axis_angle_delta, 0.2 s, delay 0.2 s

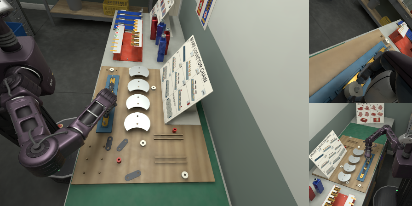R 353 -170 874, 2 1 -100, 1 100 1, 13, tips 13 22 105, 13 56 105, 6 38 54, -8 35 48, -18 35 44. Base. Camera 371 -671 1527, 27 56 -78, 95 -30 11

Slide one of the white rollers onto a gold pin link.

position: 0.0 0.0 -0.2; rotation: -0.39 -0.92 0.07 0.1; gripper: 0.0; thumb: 0.0 0.4 -0.1; index: 0.0 -0.4 -0.1; middle: 0.0 0.0 0.0; ring: 0.0 0.0 0.0; little: 0.0 0.0 0.0
base: 0.0 0.0 0.0
